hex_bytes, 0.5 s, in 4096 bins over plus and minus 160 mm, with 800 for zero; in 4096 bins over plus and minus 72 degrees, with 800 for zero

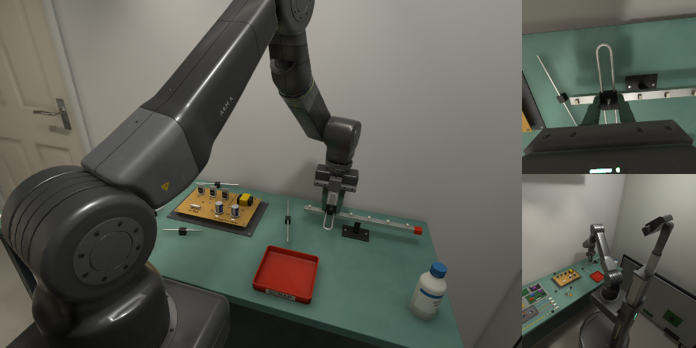R 214 477 696, 0 100 0, 95 0 -30, 29. Base. Camera 549, 1 47 88, 100 -3 0

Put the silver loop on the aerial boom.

8077FC8018008008009B7800800800
